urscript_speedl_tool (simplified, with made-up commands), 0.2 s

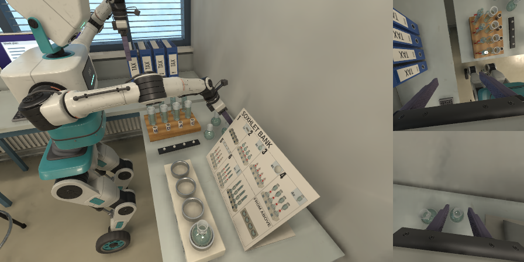R 179 560 781, 55 82 18, 31 0 -95, 58. L -368 319 1041, 0 100 0, 32 0 -95, 128. Base. Camera 672, 1 63 77, 100 -2 0

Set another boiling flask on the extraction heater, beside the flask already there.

right: speedl(in_tool([-0.058, -0.001, 0.079, 0.00, 0.00, 0.00]), a=5)
right: rq_move(140)
left: speedl(in_tool([0.000, 0.000, 0.000, 0.00, 0.00, 0.00]), a=5)
left: rq_move(0)
set_base([0.000, 0.000, 0.00])
